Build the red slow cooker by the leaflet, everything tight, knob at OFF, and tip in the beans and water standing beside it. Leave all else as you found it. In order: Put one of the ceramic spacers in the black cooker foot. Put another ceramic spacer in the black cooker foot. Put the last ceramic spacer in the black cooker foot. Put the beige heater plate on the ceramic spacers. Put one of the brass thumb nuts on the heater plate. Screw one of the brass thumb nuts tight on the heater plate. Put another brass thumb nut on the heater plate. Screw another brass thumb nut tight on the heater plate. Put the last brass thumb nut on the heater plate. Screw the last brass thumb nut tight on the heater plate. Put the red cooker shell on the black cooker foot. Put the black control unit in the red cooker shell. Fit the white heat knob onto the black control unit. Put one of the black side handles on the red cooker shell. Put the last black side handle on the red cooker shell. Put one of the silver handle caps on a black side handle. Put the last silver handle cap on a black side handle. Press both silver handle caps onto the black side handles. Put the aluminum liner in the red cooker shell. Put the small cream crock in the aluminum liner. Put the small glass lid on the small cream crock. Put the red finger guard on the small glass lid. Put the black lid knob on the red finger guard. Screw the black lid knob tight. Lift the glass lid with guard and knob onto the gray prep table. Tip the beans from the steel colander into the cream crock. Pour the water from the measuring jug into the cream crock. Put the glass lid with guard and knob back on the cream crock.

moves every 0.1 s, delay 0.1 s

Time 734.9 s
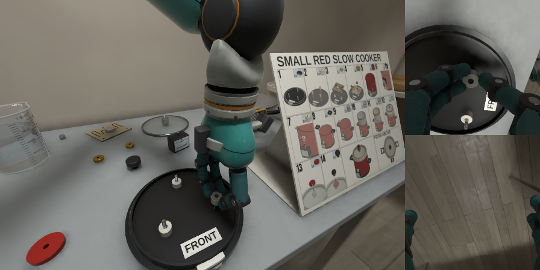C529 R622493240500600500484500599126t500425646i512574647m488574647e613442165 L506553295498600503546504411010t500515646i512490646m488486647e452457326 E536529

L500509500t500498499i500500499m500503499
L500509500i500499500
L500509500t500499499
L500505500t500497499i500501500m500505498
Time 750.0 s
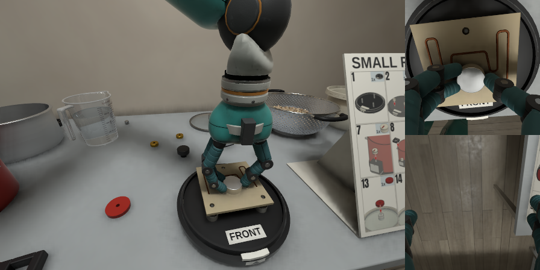C529 R622493240500600500484500599126t500425646i512574647m488574647e613442166 L513552302502600501600498503025t500521645i512480645m488479646e453455326 E536529

L500506500
hold
hold
hold
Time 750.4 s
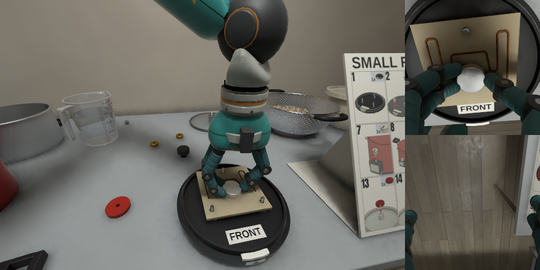C529 R622493240500600500484500599126t500425646i512574647m488574647e613442165 L513555302502600501600498503025t500521645i512480645m488479646e454457326 E536529

L500500500t500493498i500504499m500506498
Lt500501500i500501500m500501500
Lt500501500i500498500m500498500
Lt500502500i500497500m500497500
Lt500503500i500496500m500496500
Lt500505500i500495500m500495500
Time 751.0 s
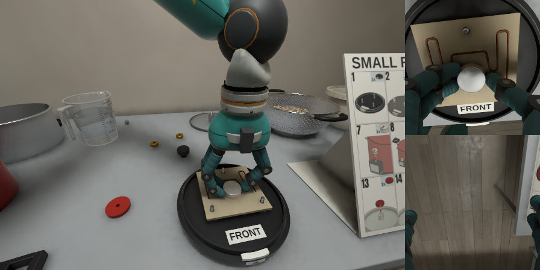C529 R622493240500600500484500599126t500425646i512574647m488574647e613442165 L513555302502600501600498503031t500524645i512477646m488476646e454457326 E536529

Lm500497500
Lt500503500i500497500
Li500498501
hold
Lm500499501
hold
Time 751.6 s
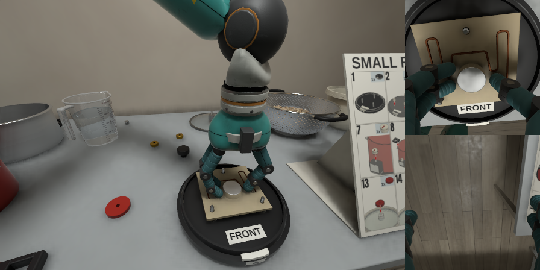C529 R622493240500600500484500599126t500425646i512574647m488574647e613442165 L513555302502600501600498503039t500529645i512472647m488472647e454457326 E536529

Lm500499500
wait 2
L500491500
L499481501i500501500
L496472505499498500500t500495499i500504499m500503500
L489471511499494500500t500489497i500508498m500508498
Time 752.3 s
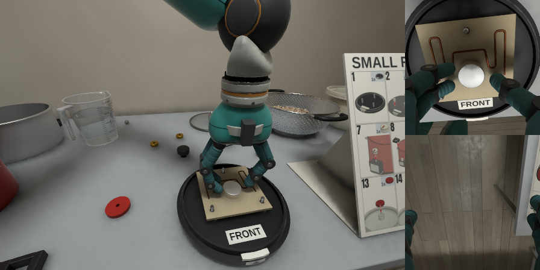C529 R622493240500600500484500599126t500425646i512574647m488574647e613442165 L512549302502600501600498503039t500529645i512473647m488472646e451452326 E536529

L479481523499487500500t500497500i500503500m500502500e471485499
L470496533499480501500t500503501i500498501
L465504540499477501500
L462506542499476501500
